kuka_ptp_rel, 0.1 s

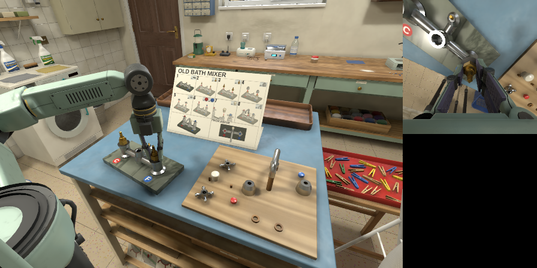R joints -77 103 76 121 72 95 -76, 609 97 104, 0 0 -100, 50 -87 0, 25. Torso joints 618. Base. Camera 216 -257 508, 76 35 -56, 40 -92 -4

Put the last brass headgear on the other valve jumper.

PTP_REL {A1 0.32, A2 -1.16, A3 -0.62, A4 -0.01, A5 0.64, A6 1.17, A7 9.79}
GRIP(0.0)
